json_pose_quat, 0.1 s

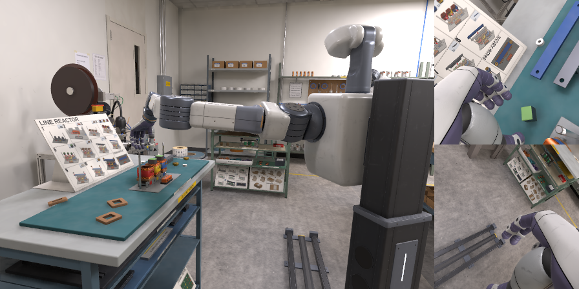R 468 -368 1125, 0 -1 -100, 100 0 0, 66, tips 15 6 125, 24 87 126, 6 87 126, -9 40 66, -21 39 60. L 562 619 998, -2 -2 -100, -86 -51 2, 48, tips 15 -15 124, 21 -79 125, 3 -78 125, -12 -79 122, -28 -81 109. Base. Camera -637 689 1223, 93 -31 -18, -31 -95 2
{"right": {"position": [0.468, -0.368, 1.125], "rotation": [0.004, 0.708, 0.706, -0.001], "gripper": 0.066, "thumb": [0.015, 0.006, 0.125], "index": [0.024, 0.087, 0.126], "middle": [0.006, 0.087, 0.126], "ring": [-0.009, 0.040, 0.066], "little": [-0.021, 0.039, 0.060]}, "left": {"position": [0.562, 0.619, 0.998], "rotation": [0.012, 0.870, -0.493, -0.002], "gripper": 0.048, "thumb": [0.015, -0.015, 0.124], "index": [0.021, -0.079, 0.125], "middle": [0.003, -0.078, 0.125], "ring": [-0.012, -0.079, 0.122], "little": [-0.028, -0.081, 0.109]}, "base": [0.000, 0.000, 0.000]}

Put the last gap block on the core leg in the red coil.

{"right": {"index": [0.024, 0.088, 0.126], "ring": [-0.010, 0.040, 0.065], "little": [-0.021, 0.039, 0.059]}, "left": {"position": [0.575, 0.634, 0.955], "rotation": [0.004, 0.798, -0.602, 0.002], "gripper": 0.049, "index": [0.021, -0.078, 0.125]}}
